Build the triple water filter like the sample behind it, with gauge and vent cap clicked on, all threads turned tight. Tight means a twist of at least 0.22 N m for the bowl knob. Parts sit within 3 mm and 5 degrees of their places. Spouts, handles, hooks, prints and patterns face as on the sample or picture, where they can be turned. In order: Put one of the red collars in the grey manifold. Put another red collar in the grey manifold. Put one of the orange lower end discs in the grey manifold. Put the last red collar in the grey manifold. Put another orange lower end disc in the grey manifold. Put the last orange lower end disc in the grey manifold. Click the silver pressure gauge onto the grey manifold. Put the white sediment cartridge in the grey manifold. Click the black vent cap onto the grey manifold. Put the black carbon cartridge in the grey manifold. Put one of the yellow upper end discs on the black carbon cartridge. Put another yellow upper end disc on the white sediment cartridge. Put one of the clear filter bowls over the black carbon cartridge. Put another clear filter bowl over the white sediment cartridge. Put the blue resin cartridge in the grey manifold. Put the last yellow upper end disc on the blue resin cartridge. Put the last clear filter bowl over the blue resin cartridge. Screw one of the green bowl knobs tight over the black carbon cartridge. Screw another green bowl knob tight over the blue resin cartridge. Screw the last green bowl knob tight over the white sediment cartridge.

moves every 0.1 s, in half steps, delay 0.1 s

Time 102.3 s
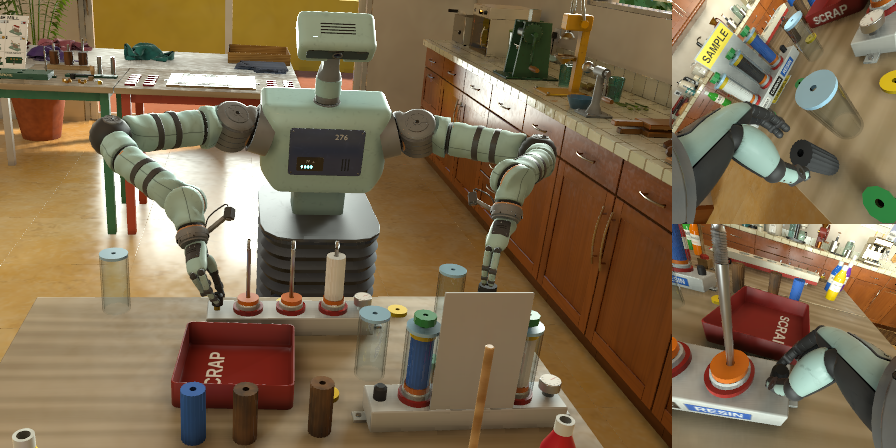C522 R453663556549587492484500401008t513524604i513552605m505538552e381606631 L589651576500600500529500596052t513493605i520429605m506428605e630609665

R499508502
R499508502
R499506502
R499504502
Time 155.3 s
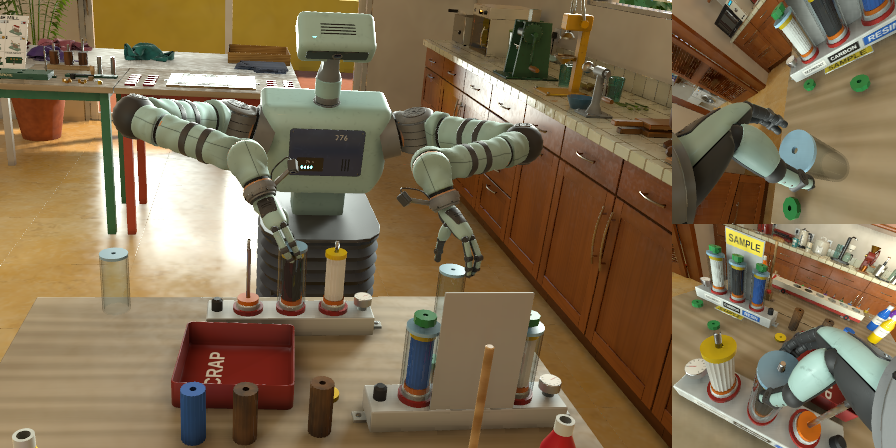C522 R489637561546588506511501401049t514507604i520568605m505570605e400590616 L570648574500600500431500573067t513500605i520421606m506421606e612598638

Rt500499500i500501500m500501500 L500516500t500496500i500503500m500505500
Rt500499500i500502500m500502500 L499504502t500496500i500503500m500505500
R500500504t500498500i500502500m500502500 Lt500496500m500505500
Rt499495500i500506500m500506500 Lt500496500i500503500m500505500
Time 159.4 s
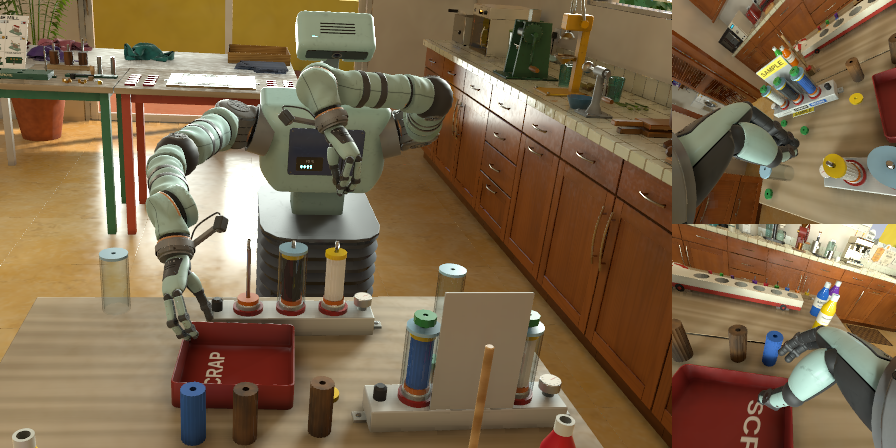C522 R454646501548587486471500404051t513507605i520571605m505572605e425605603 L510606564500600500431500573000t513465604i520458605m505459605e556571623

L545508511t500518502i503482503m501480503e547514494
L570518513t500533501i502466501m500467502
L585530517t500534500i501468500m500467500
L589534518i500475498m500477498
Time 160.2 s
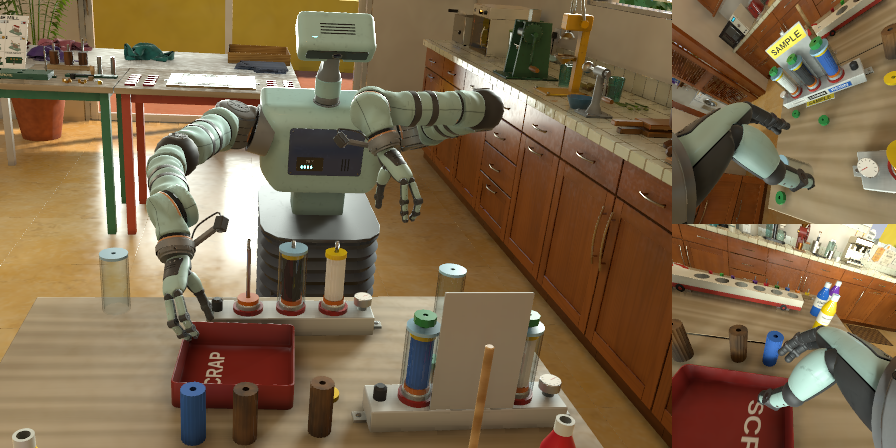C522 R454646501548587486472500404051t513507605i520571605m505572605e424606603 L541619570500600500432500573068t513502604i520423608m505420605e591579628

L584544516i500498498
L582546516
L580550515
L569552515
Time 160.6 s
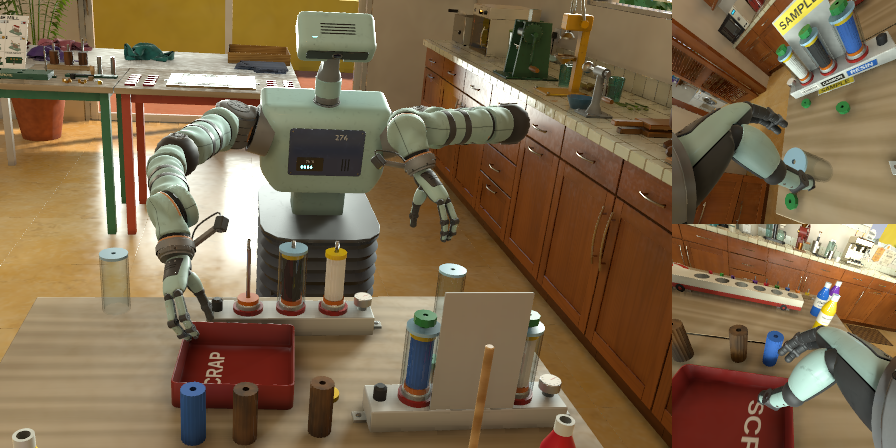C522 R454646501548587486472500404051t513507605i520571605m505572605e424606603 L559629573500600500432500573070t513502604i520420605m505419605e606587635

L555552512
L531546507
L511534504
L503516503
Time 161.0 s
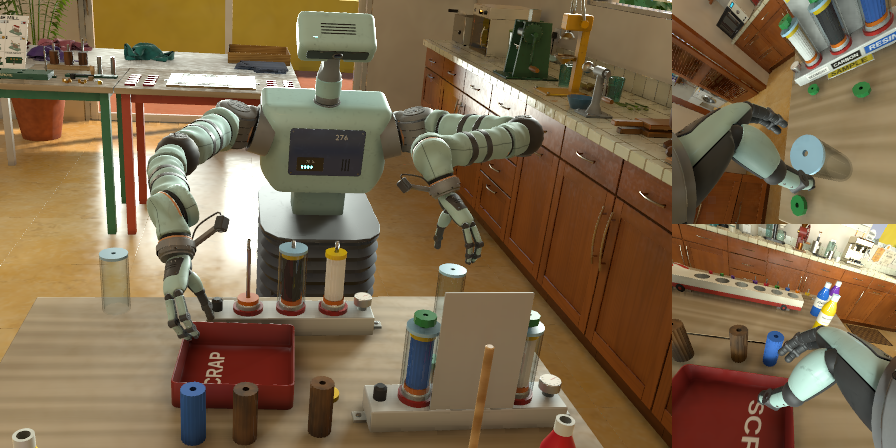C522 R454646501548587486471500404051t513507605i520571605m505572605e424606603 L570641575500600500432500573071t513502604i520420605m505419605e612593639

L499504502
R500496506
hold
hold
hold
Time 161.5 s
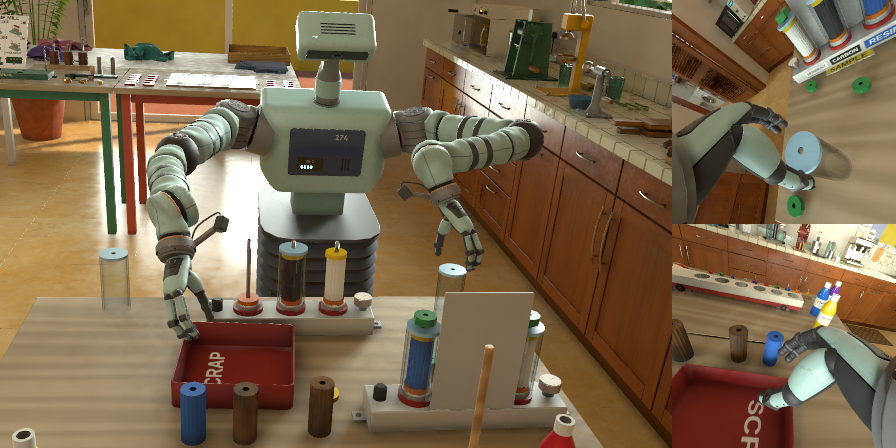C522 R454646501548587486471500404051t513507605i520571605m505572605e424606603 L570642575500600500431500573071t513502604i520420605m505419605e612594639

L497496503
hold
L497496501
hold
hold
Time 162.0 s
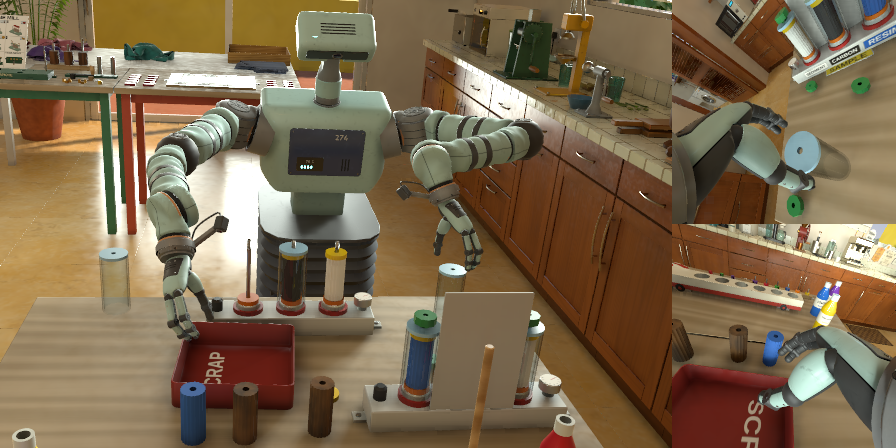C522 R454646501548587486471500404051t513507605i520571605m505572605e424606603 L569642575500600500431500573071t513502604i520420605m505419605e612594639

hold
L502512501e500520496
L503528499t500495500i500503500m500502500
L502532501t500493500i500505500m500505500
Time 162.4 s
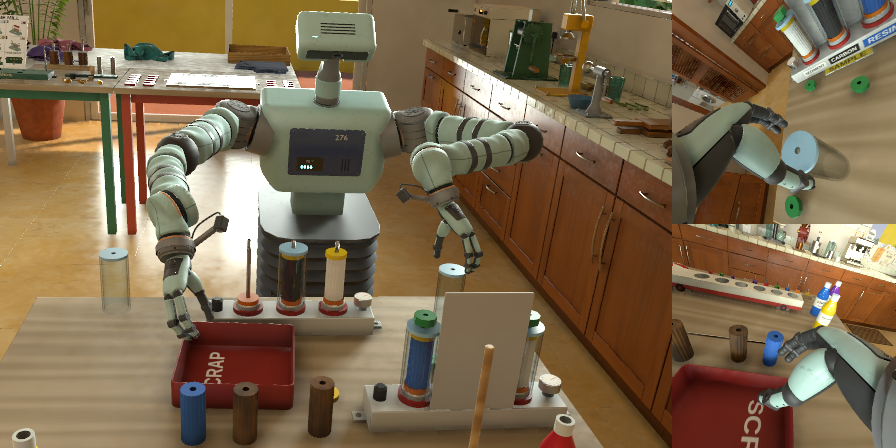C522 R454646501548587486471500404051t513507605i520571605m505572605e424606603 L569646574500600500431500573069t513502604i520420605m505420605e612597638

L501528503t500493500i500505500
L501516503t500493500i500505500m500505500
Lt500493500i500505500m500505500
Li500505500m500505500
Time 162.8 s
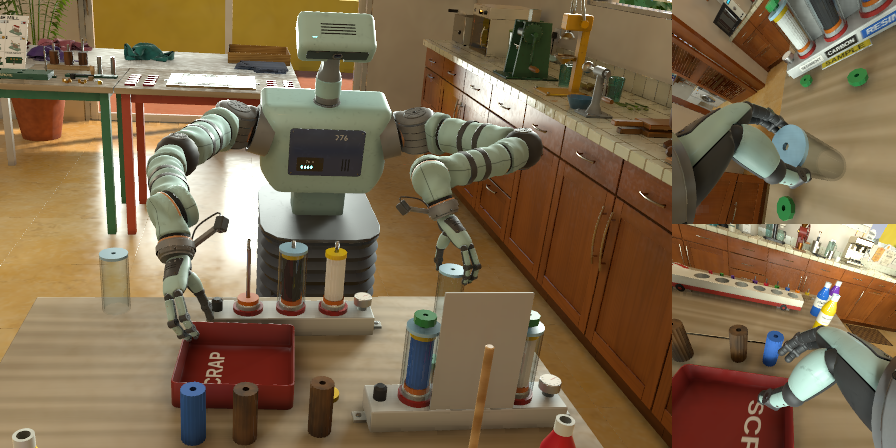C522 R454646501548587486471500404051t513507605i520571605m505572605e424606603 L570650574500600500431500573055t513493604i520427605m505426605e612599638

Lt500495500i500505500m500505500
Lt499500500i499500500m500502500
Lt500490500i500504500m500504499
Lt501480498i499508500m500508499
Lt502473495i499512499m500511498
Li499512499
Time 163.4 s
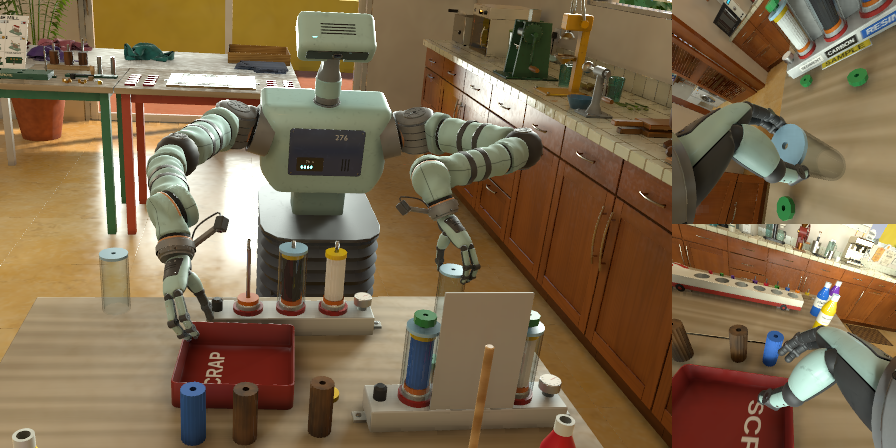C522 R454646501548587486472500404051t513507605i520571605m505572605e424606603 L570650574500600500431500573049t513490604i520429605m505428605e612599638

L499494502t502475495i499514499m500513498
L493472502m500513497
L485448501
L465430497
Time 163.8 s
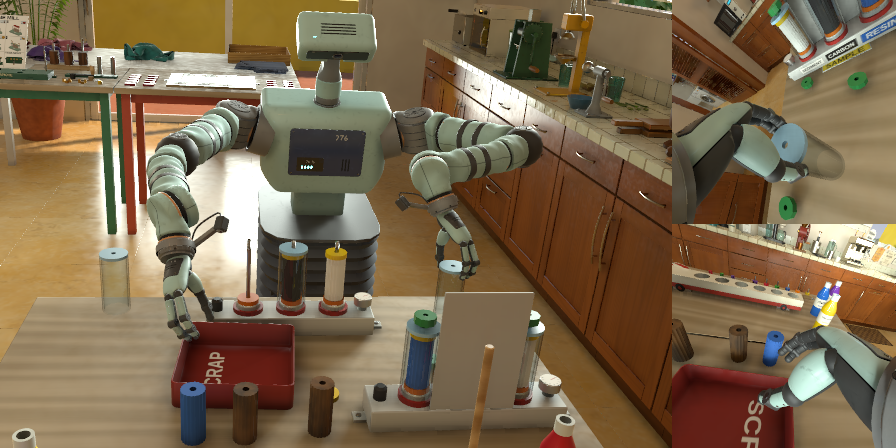C522 R454646501548587486471500404051t513507605i520571605m505572605e424606603 L568645574500600500431500573048t513490605i521429605m505429605e611596638

L443420493
L431420491
L426424492
L424426491
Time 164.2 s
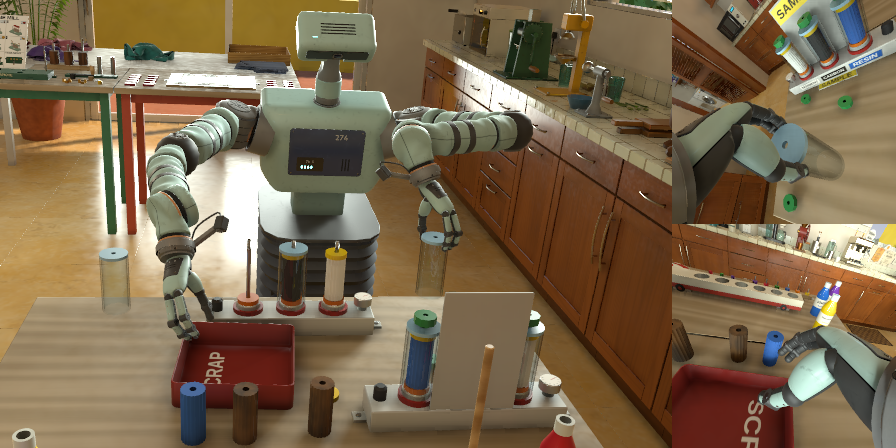C522 R454646501548587486471500404051t513507605i520571605m505572605e424606603 L554628571500600500431500573048t513490605i521429606m505429605e600585631

L424426491
L424428491
L422432492e422468479
L420434491e417474482
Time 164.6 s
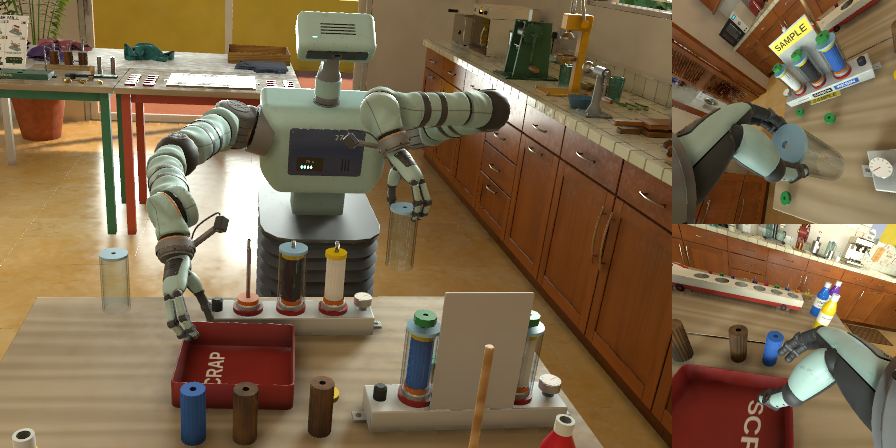C522 R454646501548587486472500404051t513507605i520571605m505572605e424605603 L536613568500600501431500573048t513490605i521429606m505429605e583575626

L419436489
L416440490
L418448491
L428476492
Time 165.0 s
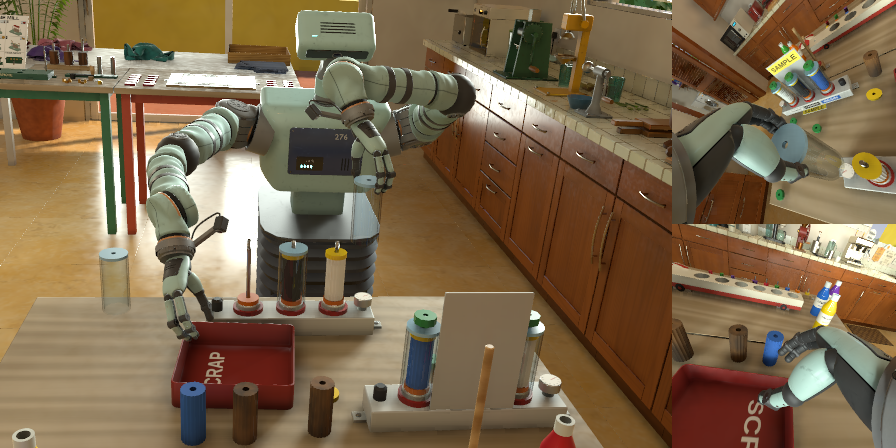C522 R454646501548587486471500404051t513507605i520571605m505572605e425605603 L518600565500600501431500573048t513490605i521429606m505429605e562568625

L443506493
L471526498
L495532502
L505518504
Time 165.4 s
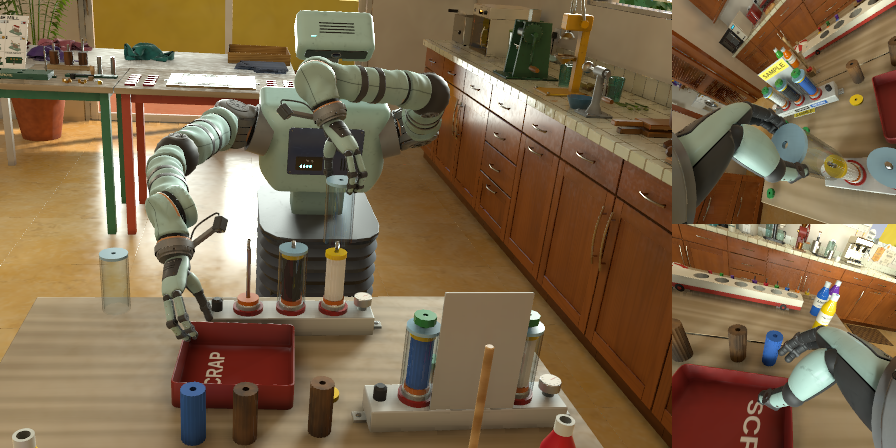C522 R454646501548587486471500404051t513507605i520571605m505572605e425605603 L509605564501600501431500573048t513490605i521429606m505429605e555570623

L503502503
hold
L500496504
L502500505499500502500
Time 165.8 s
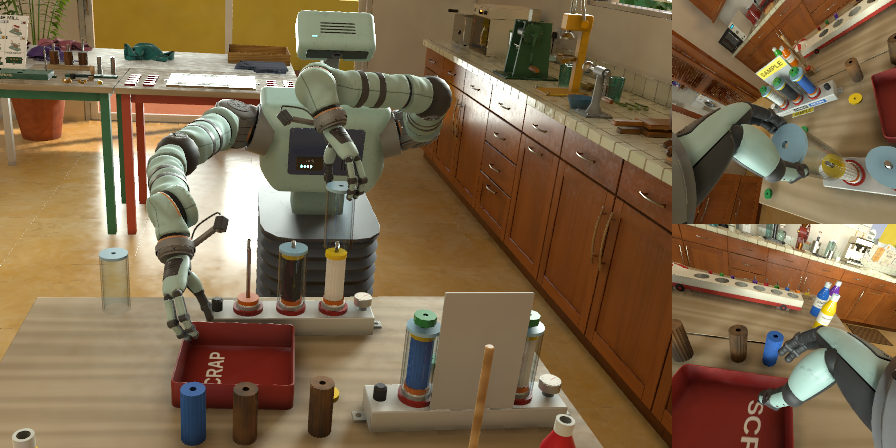C522 R454646501548587486471500404051t513507605i520571605m505572605e425605603 L509606564500600500431500573048t513490605i521429606m505429605e555571623

L502516505497500503500e508520490
L504534508497500503500e512530485
L504554508
L500564504
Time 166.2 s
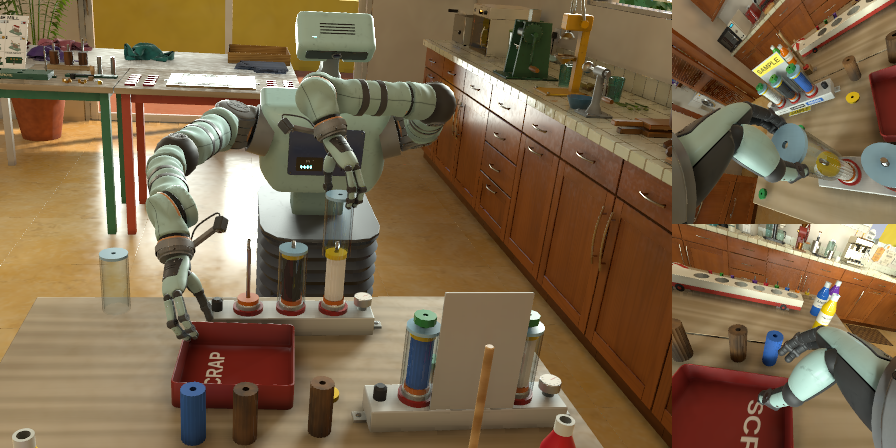C522 R454646501548587486471500404051t513507605i520571605m505572605e424606603 L509614564499600499431500573048t513490605i521429606m505429605e558575621

L500568504
L500566504
L503552503
L503536503
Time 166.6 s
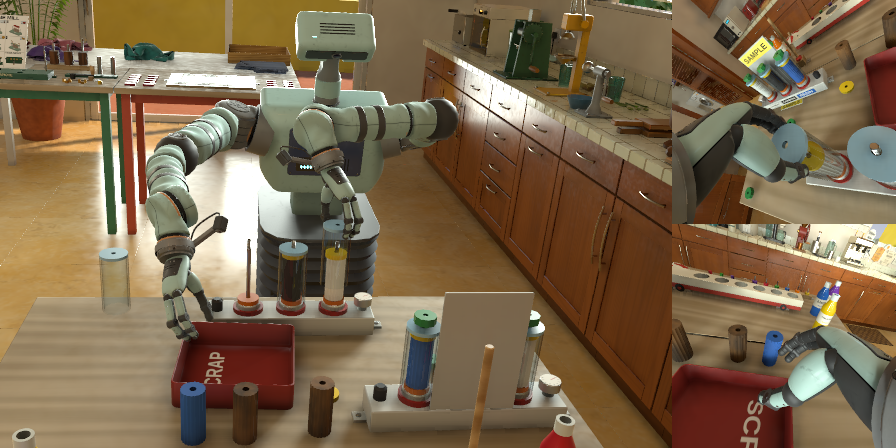C522 R454646501548587486471500404051t513507605i520571605m505572605e424606603 L509629565499600499431500573048t513490605i521429606m505429605e560583619

L503516503
hold
hold
L501496503
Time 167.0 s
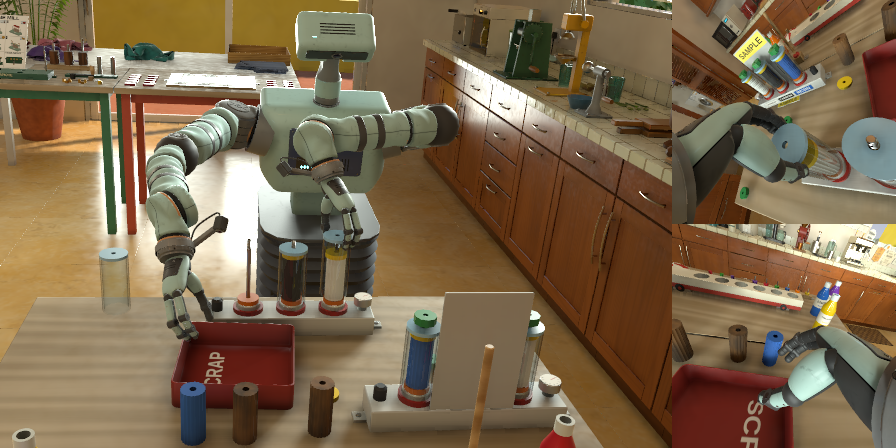C522 R454646501548587486471500404051t513507605i520571605m505572605e424605603 L509631565499600499431500573048t513490605i521429606m505429605e560584618

hold
L503498503
L504500501
L504502501
L501504503
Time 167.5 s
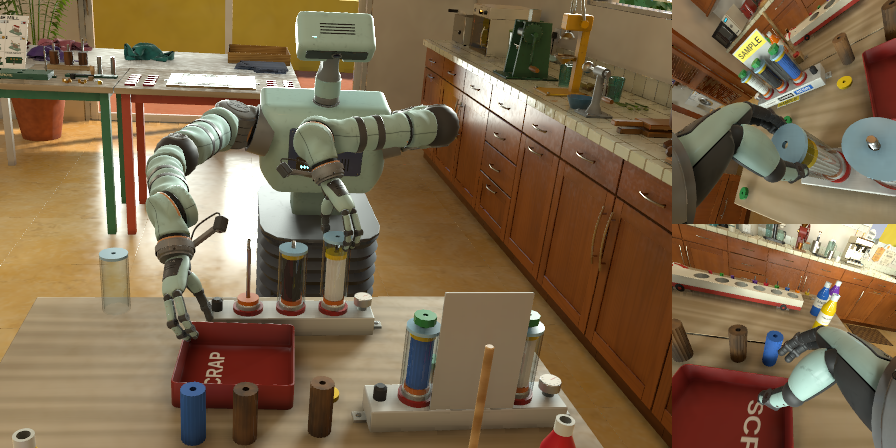C522 R454646501548587486472500404051t513507605i520571605m505572605e424606603 L509632564499600499431500573048t513490605i521429606m505429605e560585618

L501506503
L503506503
L502506505
L500506504
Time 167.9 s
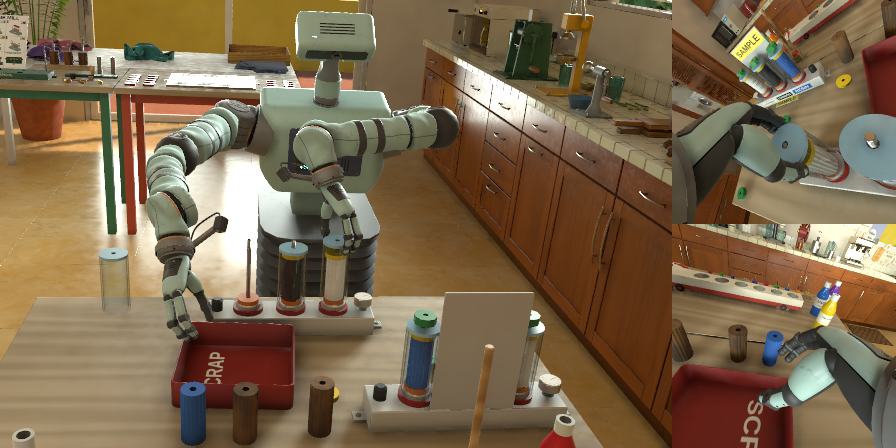C522 R454646501548587486471500404051t513507605i520571605m505572605e424606603 L509634564499600499431500573048t513490605i521429606m505429605e560586618

L501506503
L503504503
L503502503
hold
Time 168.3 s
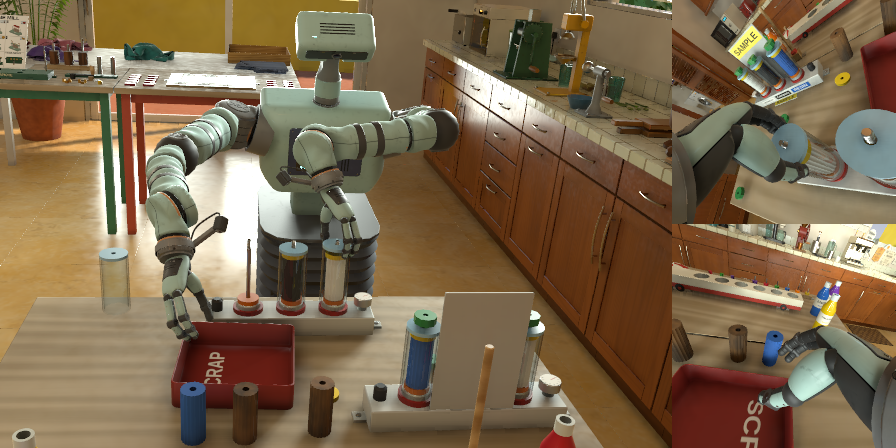C522 R454646501548587486471500404051t513507605i520571605m505572605e424606603 L509636564499600499431500573048t513490605i521429606m505429605e560587618

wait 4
L503496503
hold
hold
L503502503
L503508503t501481497i498510499m500509499
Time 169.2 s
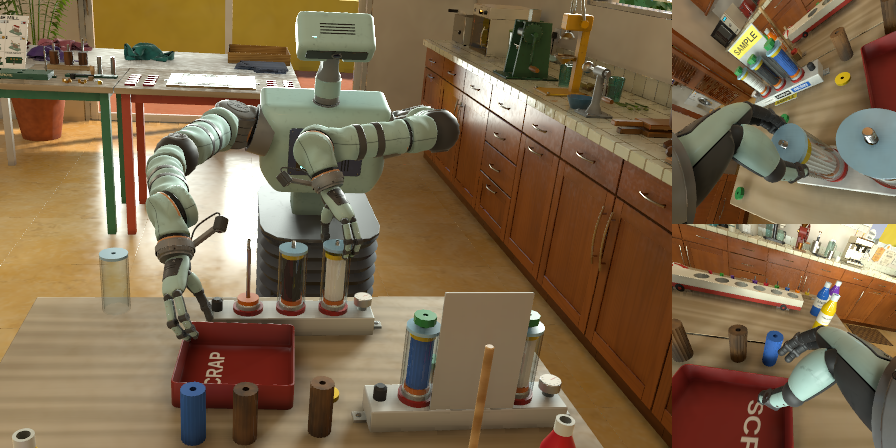C522 R454646501548587486472500404051t513507605i520571605m505572605e424606603 L510637564499600499431500573048t513490605i521429606m505429605e561587618

L503506503t500493500i499504500m500503500
Lt500501500i500499500m500499500
Lt500501500m500499500
Lt500501500i500498500m500498500
Lt500502500i500498500m500498500
Lt500506500i500494500m500494500
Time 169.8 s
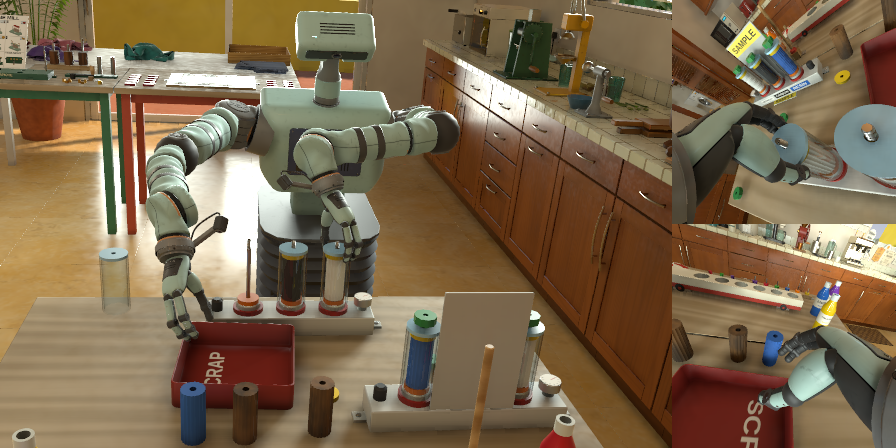C522 R454646501548587486472500404051t513507605i520571605m505572605e424606603 L510638564499600499431500573053t513493605i521427605m505427605e561588618

Lt500511500i500490500m500491500
Lt500509500i500493500m500494500
Lt500505500i499498500
hold
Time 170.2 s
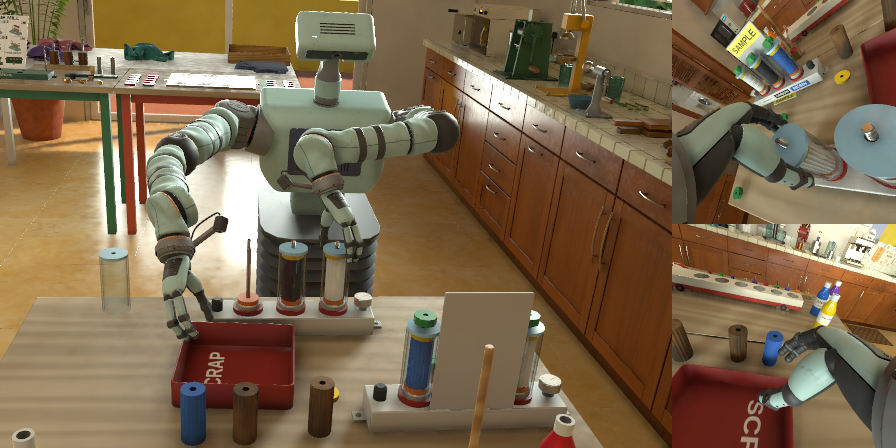C522 R454646501548587486472500404051t513507605i520571605m505572605e424606603 L510638564499600499431500573071t513503605i520419606m505419605e561588618

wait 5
L500492504
L501472503e497496501
L507450505500502500500t500499500i500501500m500502500e505486504
L528442511500516500500t500496500i500504500m500505500e540484507
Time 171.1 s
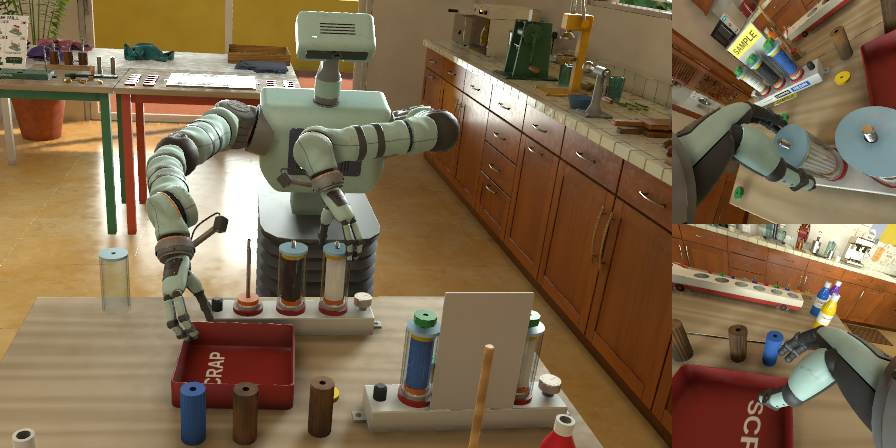C522 R454646501548587486472500404051t513507605i520571605m505572605e425605603 L510634564499600499432500573071t513503605i520419606m505419605e561585618

L551444519500530500500e576490509
L568454523500534500500i500503500m500505500
L576462524500536500500t499497500i500503500
L578468525501536498500t499497500i500503500
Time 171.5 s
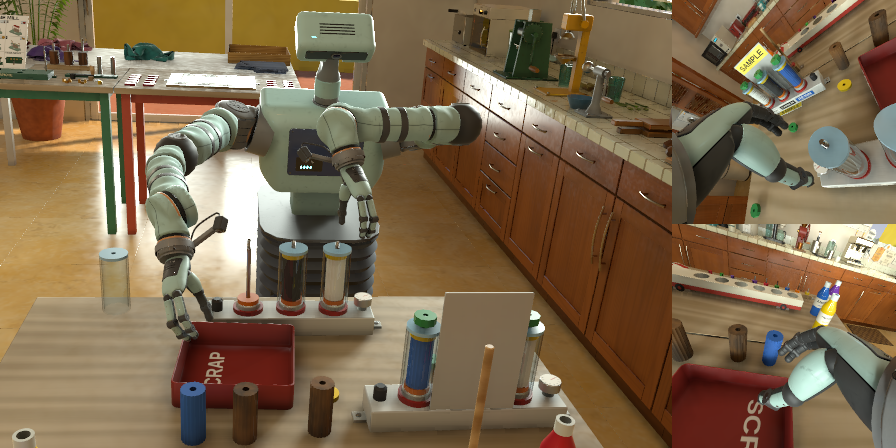C522 R454646501548587486471500404051t513507605i520571605m505572605e424606603 L521623568498600499449500586062t513499605i520423606m505425605e581584622

L578472525501536498500m500501500
L580474526503536499500t500499500i501500500m500502500
L580476526503534499500t500491500i500504500m500506499e586534543
L580478526500534500500t500501500i500499500m500501500
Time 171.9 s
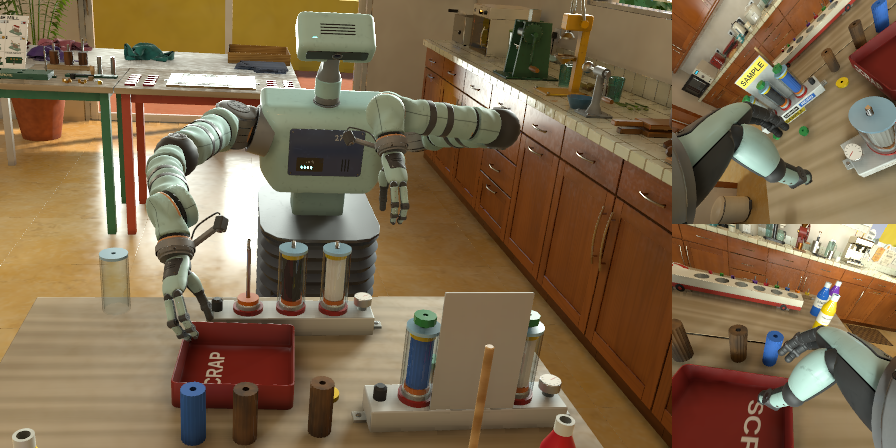C522 R454646501548587486472500404051t513507605i520571605m505572605e424606603 L539618574499600499475500597058t513496605i520426606m505427605e602589632

L580482526501536498500t500492500i500504500m500504500
L580484526501536498500t500502499i500499499m500497500
L580486526503536499500
L582488526503536499500i500498500
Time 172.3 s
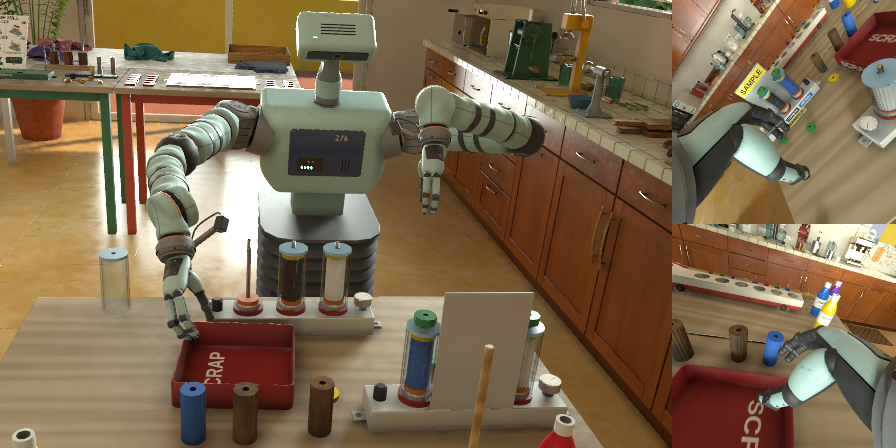C522 R454646501548587486472500404051t513507605i520571605m505572605e424606603 L557614579499600499502501600051t513492605i520428605m505429605e618594646

L580492526501534498500t500502500
L576498524500534500500
L568506523500532500500
L547514518501524498500
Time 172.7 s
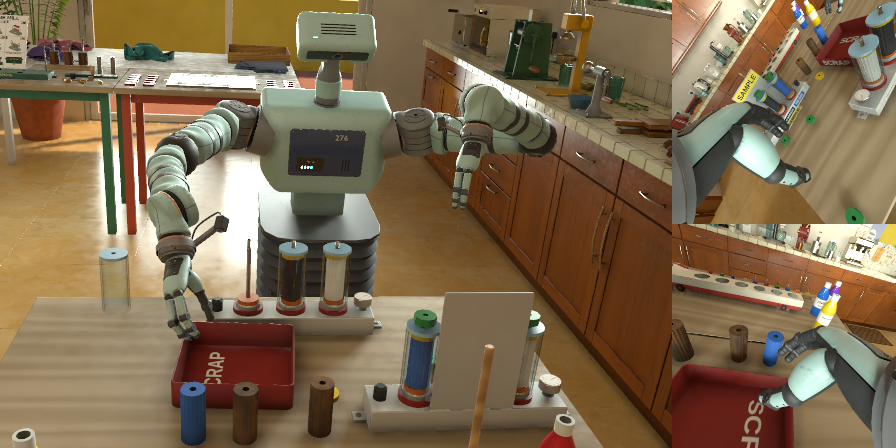C522 R454646501548587486472500404051t513507605i520571605m505572605e424606603 L574614585499600500529501596056t512495604i520426605m505427605e628597661

L526518510501516498500
L509510504501508498500
hold
L499498502
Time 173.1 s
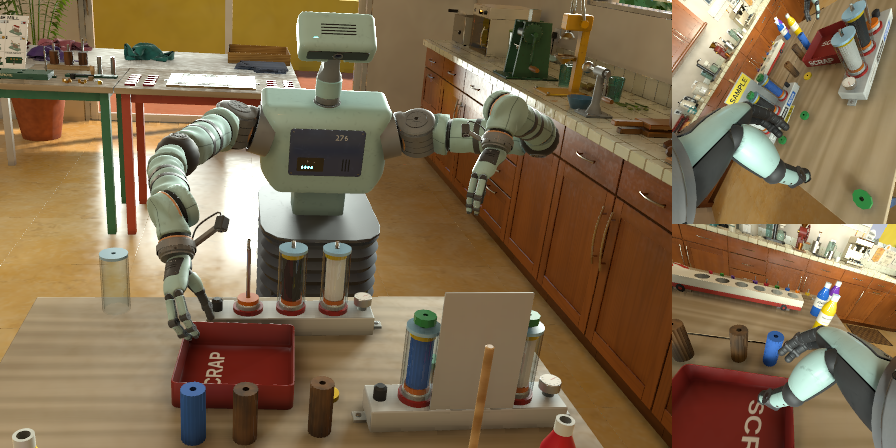C522 R454646501548587486471500404051t513507605i520571605m505572605e424606603 L580617586500600500539500592056t512495604i520426605m505427605e629599664

L499498504500500500500
hold
hold
hold
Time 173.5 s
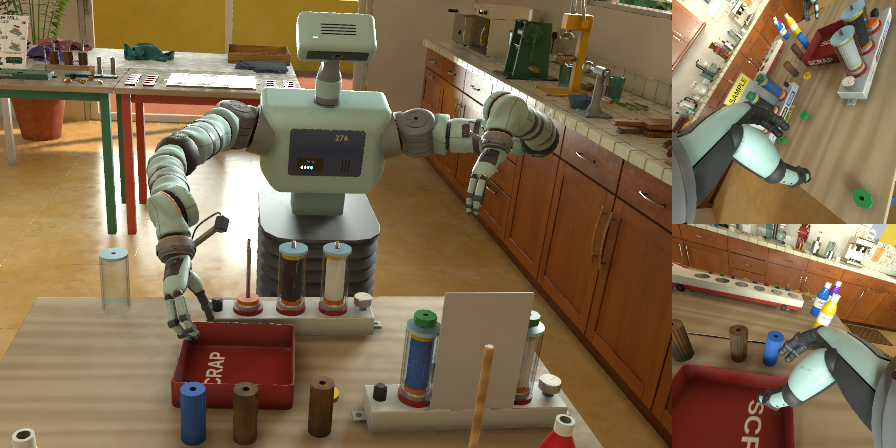C522 R454646501548587486471500404051t513507605i520571605m505572605e424606603 L580617586500600500539500592056t512495604i520426605m505427605e629599664

L497496501
L496498500
hold
hold
hold
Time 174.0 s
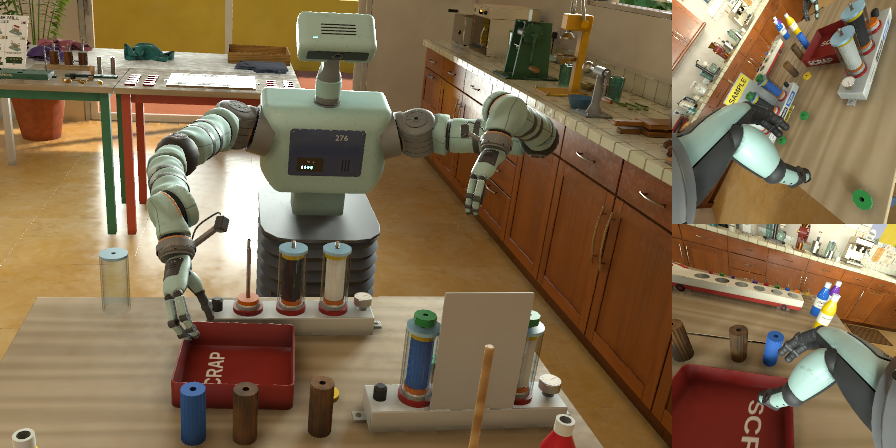C522 R454646501548587486472500404051t513507605i520571605m505572605e424606603 L579617586500600500539500592056t512495604i520426605m505427605e629599664

B504500500
B514500500
B527499500
B538498500
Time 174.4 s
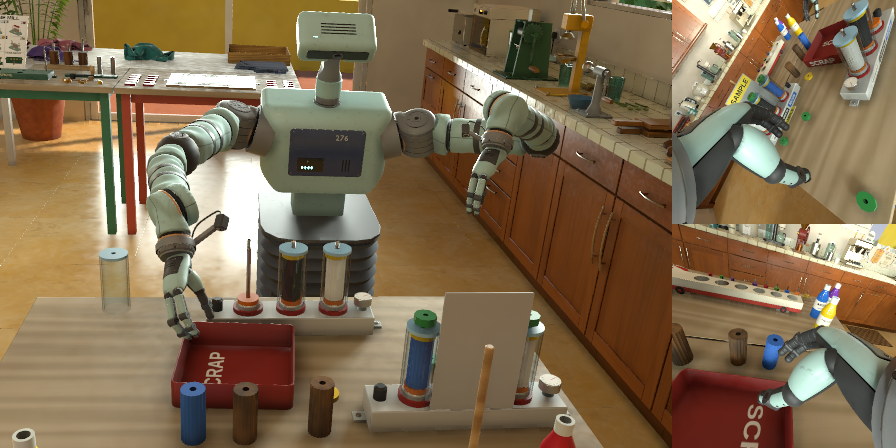C522 R455645496548587485471500404051t513507605i520571605m505572605e426606596 L580616582500600499539501592056t512495604i520426605m505427605e629599657

B544498500
B545499500
L499492508 B540499501
B529499501
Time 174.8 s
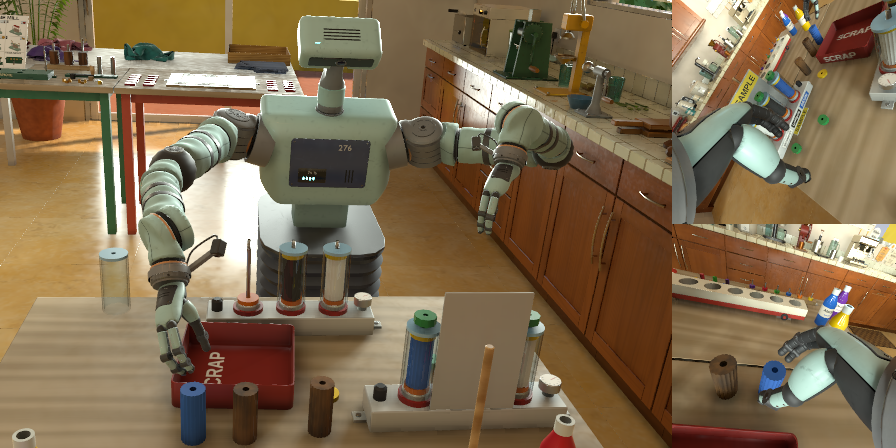C522 R457647474548587487472501404051t513507605i520571605m505572605e427606577 L582618560500600501538499592056t512495604i520426605m505427605e631599639

B515500500
hold
hold
hold
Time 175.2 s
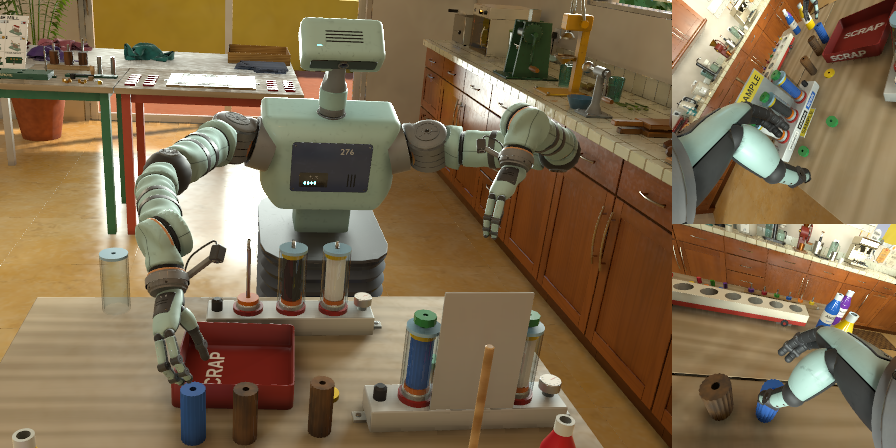C522 R457645472548587486472500404051t513507605i520571605m505572605e426605574 L582617558500600500538500592056t512495604i520426605m505427605e632598636

hold
hold
hold
hold
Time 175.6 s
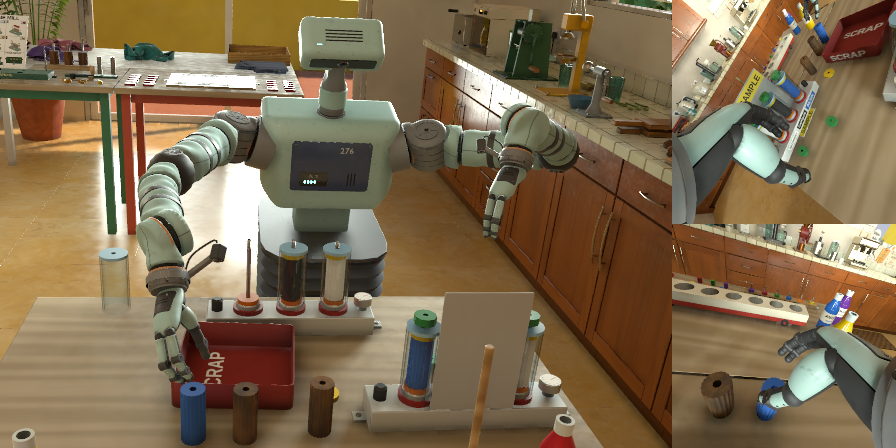C522 R458646471548587486472500404051t513507605i520571605m505572605e427606574 L583617557500600500538500592056t512495604i520426605m505427605e632599635

hold
hold
R498498506 L496498499
R496506505 L478506485
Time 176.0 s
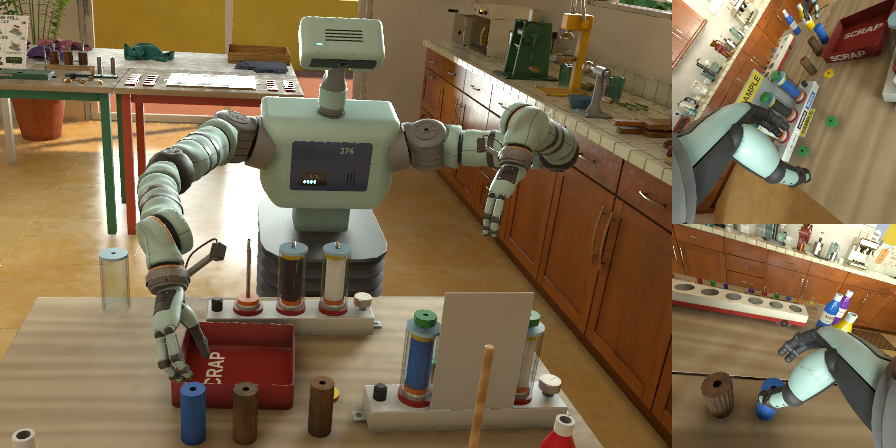C522 R457646472548587486472500404051t513507605i520571605m505572605e427606574 L582617557500600500538500592056t512495604i520426605m505427605e632599635

R493514508 L456516471500498500500
R493520506 L434528458
R496520505 L421536449500496500500
R498512506 L418542446
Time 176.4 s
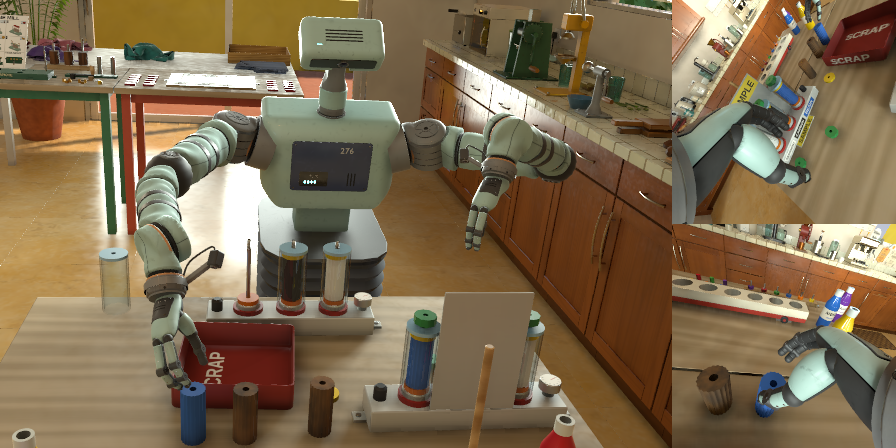C522 R456650472548587486472500404051t513507605i520571605m505572605e426608574 L569624548500600501537499593056t512495604i520426605m505427605e625604621

L418544446498498499500
L419544448497496501500
L419546448497496501500
L420546446
